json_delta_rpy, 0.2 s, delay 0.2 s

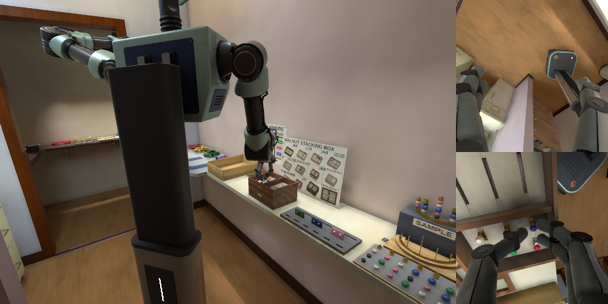R 487 -211 124, -8 12 -99, -65 74 15, 12, tips 0 -15 146, 12 14 147, -12 14 147. L 386 490 611, 0 0 -100, 0 -100 0, 126, tips 0 75 145, 12 -74 147, -12 -74 147. Base. Camera -590 -383 569, 91 31 -26, 31 -95 -5

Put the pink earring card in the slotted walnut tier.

{"right": {"position": {"x": -25.5, "y": -30.4, "z": 2.3}, "rotation": {"roll": -0.6, "pitch": 0.0, "yaw": -15.7}, "grip": 0.10}, "left": {"position": {"x": -0.5, "y": -0.5, "z": 0.3}}}
